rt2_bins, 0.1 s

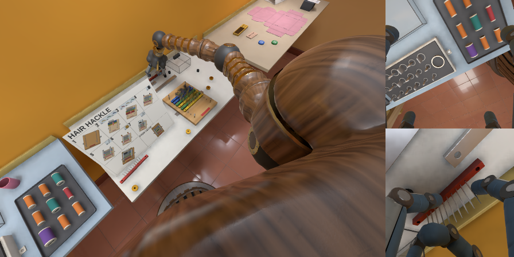R 957 -304 51, 39 12 -91, 87 26 41, 0, tips 0 -30 178, 58 0 181, 0 -26 114, -59 0 181. L 413 621 336, 0 0 -100, 50 -87 0, 195, tips 0 110 179, 110 0 179, 0 -110 179, -110 0 179. Base. Camera 90 -35 766, 40 -27 -88, -56 -83 0

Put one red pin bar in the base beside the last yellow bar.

0 128 128 129 128 128 128 255 128 128 128 128 128 128 128 128 128 128 128 128 128 128 128 128 128 128 0 128 128 128 128 128 128 128 128 128 128 128 128 128 128 128
